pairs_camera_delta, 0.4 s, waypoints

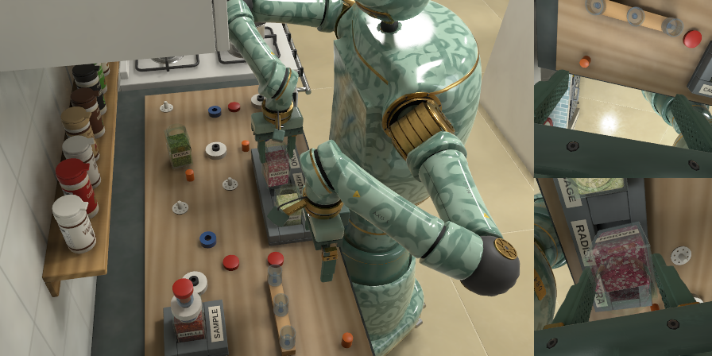R 22 -56 1281, -1 70 71, -97 17 -17, 58. L 95 131 987, 1 70 71, -18 -70 69, 110. Base. Camera 1037, 0 -70 -71

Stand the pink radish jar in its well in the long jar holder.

R: position x=+12 y=+3 z=+9 rotation rx=+0.0 ry=+3.5 rz=+2.8 grip=-18 | L: position x=+0 y=+0 z=+0 rotation rx=+0.0 ry=-0.3 rz=+0.2 | base forward=+0 left=+0 turn_left=+0.0
